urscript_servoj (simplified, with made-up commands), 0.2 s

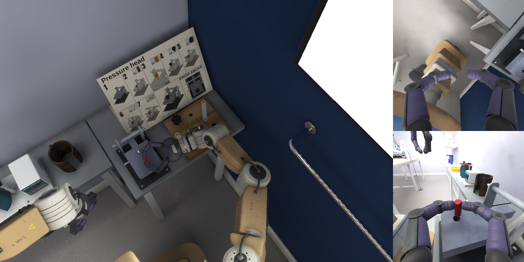R joints 64 40 -65 62 -48 55 125, 496 -145 949, 7 99 -13, 100 -7 -1, 9, tips 0 -13 130, 0 12 130. L joints 126 3 -99 89 -84 34 -50, 367 75 1025, 0 0 -100, 70 -71 0, 27, tips 0 22 130, 0 -21 131. Torso joints 449. Base. Camera 59 -165 2080, 38 -17 -91, -41 -91 0
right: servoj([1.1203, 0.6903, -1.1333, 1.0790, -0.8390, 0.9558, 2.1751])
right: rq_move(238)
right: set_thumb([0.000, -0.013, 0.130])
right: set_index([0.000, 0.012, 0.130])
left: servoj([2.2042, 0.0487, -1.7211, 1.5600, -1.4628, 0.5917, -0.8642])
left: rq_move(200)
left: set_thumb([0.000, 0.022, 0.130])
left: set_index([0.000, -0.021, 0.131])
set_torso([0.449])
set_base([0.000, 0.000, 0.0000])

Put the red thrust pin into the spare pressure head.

right: servoj([1.1129, 0.6896, -1.1412, 1.0727, -0.8342, 0.9604, 2.1617])
right: rq_move(255)
right: set_thumb([0.000, -0.008, 0.127])
right: set_index([0.000, 0.003, 0.125])
